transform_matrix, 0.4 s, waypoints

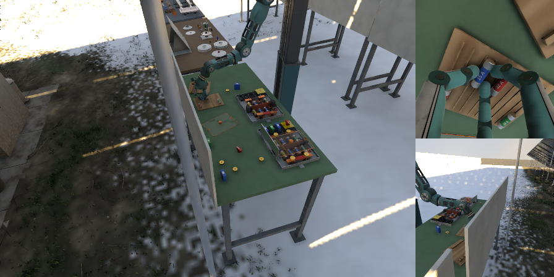R 525 172 874, 0 0 -100, -97 -26 0, 20, tips 0 -18 153, 16 9 153, -15 9 152. Base. Camera 409 1679 1890, 6 -72 -69, -100 1 -9
matrix: 0.262 -0.965 0.001 0.525 -0.965 -0.262 0.000 0.172 0.000 -0.001 -1.000 0.874; gripper: 0.020; thumb: 0.000 -0.018 0.153; index: 0.016 0.009 0.153; middle: -0.015 0.009 0.152
base: 0.000 0.000 0.000

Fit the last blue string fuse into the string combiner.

matrix: 0.260 -0.965 0.002 0.487 -0.965 -0.260 0.000 0.184 0.001 -0.002 -1.000 0.930; gripper: 0.005; thumb: 0.000 -0.015 0.151; index: 0.012 0.008 0.152; middle: -0.014 0.008 0.151
